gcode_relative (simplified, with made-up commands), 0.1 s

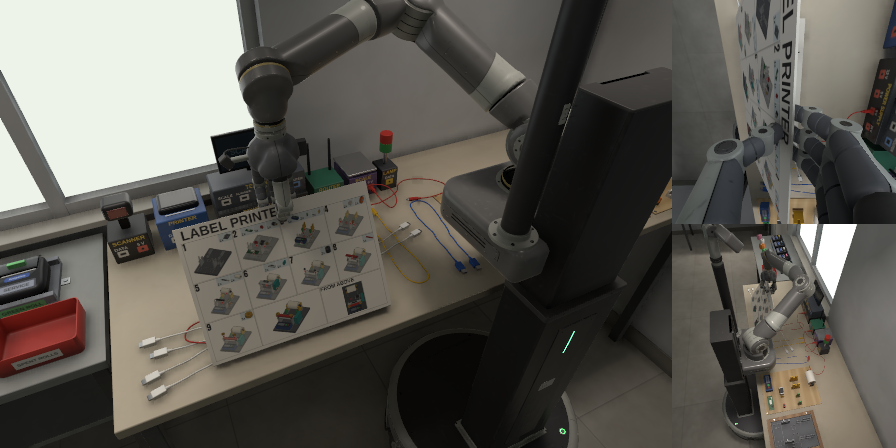R 220 527 268, -1 1 -100, 100 -7 -1, 0, tips 0 -13 175, 30 10 177, 0 10 178, -30 10 178. Base. Camera -501 703 816, 72 -30 -63, -40 -91 -2

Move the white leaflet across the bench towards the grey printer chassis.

G91 G1 X-15.0 Y0.9 Z9.4
